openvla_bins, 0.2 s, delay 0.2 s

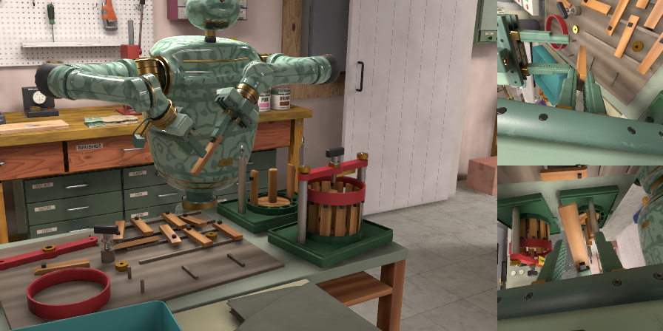R -133 -38 1340, 48 59 65, -70 -18 69, 42. L -77 -72 1376, -49 80 -34, 60 60 53, 11. Base. Camera 570, 1 -96 -26

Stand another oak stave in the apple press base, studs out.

114 141 136 107 102 122 90 153 124 135 109 197 100 0 128 128 128
